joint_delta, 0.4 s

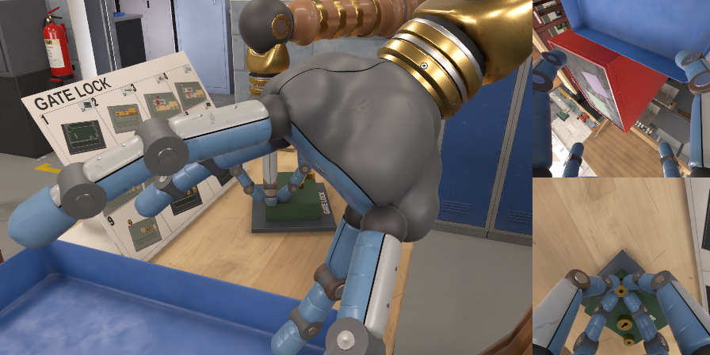R joints 20 23 -64 80 21 -91 126, 591 -4 915, -1 0 -100, 10 -99 0, 16, tips 0 -17 177, 17 0 177, -1 19 178, -19 -1 178. L joints 14 -14 10 121 0 -57 15, 586 482 1090, 69 32 -64, -49 -45 -75, 195, tips 0 110 179, 110 0 179, 0 -110 179, -110 0 179. Torso joints 659. Base. Camera 517 700 1274, 10 -90 -42, -99 -10 -2

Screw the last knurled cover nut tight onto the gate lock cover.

R493491520504487499615485t500507496i490501495m500489495r512501494 L500500500500500499500500t500500500m500500500 B500500500
